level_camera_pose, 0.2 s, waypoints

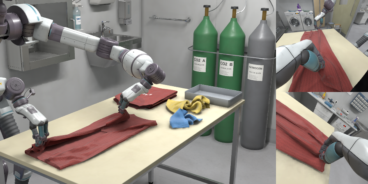R -432 705 1575, 0 100 -1, 81 0 -59, 0, tips 22 54 151, 30 72 154, 5 68 153. L -84 676 1914, -40 86 31, 57 -2 82, 0, tips 20 -49 153, 26 -61 154, 5 -62 155. Base. Camera 764, 0 29 96, 100 0 0
R392676644500600499581500441000t500500500i500500500m500500500 L479669728460586531557498582000t500500500i500500500m500500500 B500500500

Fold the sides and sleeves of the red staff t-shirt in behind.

R393677643500600499581500441000t502517492i499483493m501494497 L481672728460586531557497582001t505473489i503517493m502511495
